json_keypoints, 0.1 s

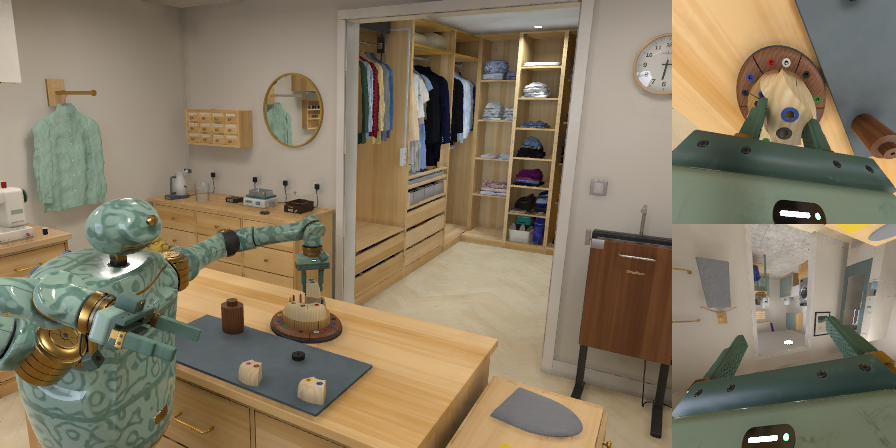R 400 -354 1296, 96 6 -29, -12 97 -21, 110. L 400 609 1034, 1 -1 -100, -91 -42 0, 44. Base. Camera 767 -1059 1671, -16 96 -23, 99 17 1
{"right": {"points": [285.6, -360.5, 1331.0, 408.3, -416.7, 1310.2, 392.4, -290.6, 1282.6]}, "left": {"points": [399.2, 611.0, 1153.8, 370.8, 596.0, 1033.8, 429.4, 622.8, 1033.9]}, "base": [0.0, 0.0, 0.000]}

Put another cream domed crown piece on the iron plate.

{"right": {"points": [285.9, -360.5, 1331.0, 408.4, -416.7, 1310.1, 392.6, -290.6, 1282.6]}, "left": {"points": [418.7, 654.8, 1142.3, 393.8, 647.7, 1022.1, 446.2, 661.7, 1022.6]}, "base": [-0.1, 0.1, 0.000]}
